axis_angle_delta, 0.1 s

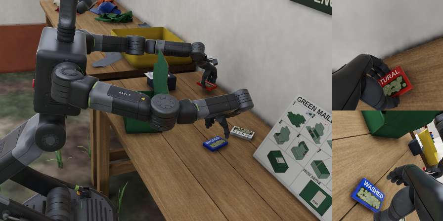R 626 -180 75, 22 13 -97, -51 86 0, 82, tips 15 -2 124, 21 95 126, 4 95 126, -12 96 122, -28 97 106. L 743 302 51, 0 -1 -100, -85 -53 0, 53, tips 15 -9 124, 21 -77 126, 4 -77 125, -13 -76 122, -27 -73 109. Base. Camera 96 -1359 851, 22 85 -49, 97 -20 9

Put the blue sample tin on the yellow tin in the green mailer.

right position: 0.0 -0.1 -1.1; rotation: -0.37 0.18 -0.91 0.1; gripper: 8.1; thumb: 0.0 0.2 0.0; index: 0.0 0.0 0.0; middle: 0.0 0.0 0.0; ring: 0.0 -0.2 0.0; little: 0.0 -0.2 0.1
left position: 0.0 0.0 0.0; rotation: -0.27 0.95 -0.13 0.1; gripper: 3.8; thumb: -0.1 -1.9 -0.2; index: 0.0 1.0 -0.1; middle: 0.0 0.6 -0.1; ring: 0.0 0.3 0.0; little: 0.0 0.0 0.0
base: 0.0 0.0 0.0
